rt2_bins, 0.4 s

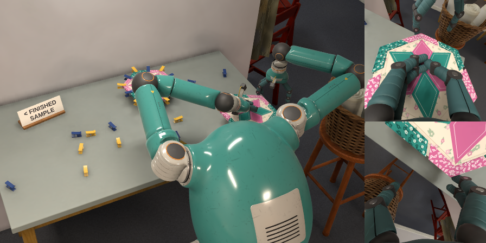R 398 -397 871, 5 -7 -100, 73 68 -1, 102, tips 0 -62 145, 12 60 146, -12 53 146. L 362 -257 887, 30 -77 -57, -90 -43 12, 0, tips 0 6 145, 12 -3 146, -12 -1 144. Base. Camera -871 737 2182, 65 -36 -67, -45 -89 5

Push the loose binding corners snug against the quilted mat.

0 132 126 128 128 128 128 49 128 128 128 128 128 128 128 128 128 128 127 142 128 128 128 255 128 128 128 128 128 128 128 128 128 128 128 128
